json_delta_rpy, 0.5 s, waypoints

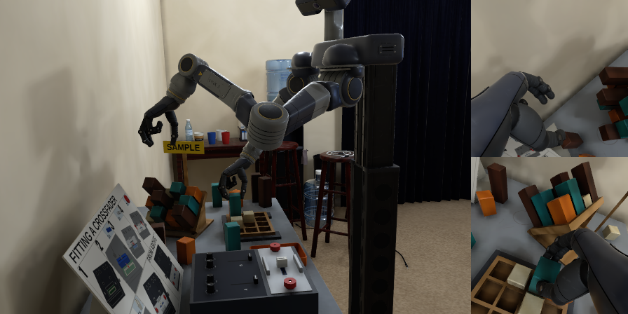R 383 6 952, 0 37 -93, 100 0 0, 32, tips 15 23 124, 23 70 125, 7 70 125, -10 43 56, -22 42 51. L 600 151 1182, 0 1 -100, -99 15 0, 52, tips 15 -13 124, 24 -81 125, 6 -80 125, -10 -40 67, -21 -39 59. Base. Camera 465 1320 1378, -7 -97 -21, -100 8 -4

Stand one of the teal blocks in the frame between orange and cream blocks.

{"right": {"position": {"x": -0.1, "y": -0.1, "z": -12.4}, "grip": 0.18, "thumb": {"thumb_x": 2.9, "thumb_y": 29.0, "thumb_z": -9.0}, "index": {"index_x": -1.6, "index_y": -13.8, "index_z": -3.9}, "middle": {"middle_x": -0.8, "middle_y": -13.3, "middle_z": -4.9}, "ring": {"ring_x": -0.2, "ring_y": -0.2, "ring_z": -0.2}, "little": {"little_x": 0.7, "little_y": -0.8, "little_z": 0.7}}, "left": {"position": {"x": -0.1, "y": 0.1, "z": 0.0}, "thumb": {"thumb_x": 0.1, "thumb_y": 0.2, "thumb_z": 0.0}, "index": {"index_x": 0.0, "index_y": 0.1, "index_z": 0.7}, "middle": {"middle_x": 0.0, "middle_y": -0.1, "middle_z": 0.0}, "ring": {"ring_x": -0.1, "ring_y": 0.0, "ring_z": 0.1}, "little": {"little_x": 0.2, "little_y": 0.0, "little_z": -0.2}}}
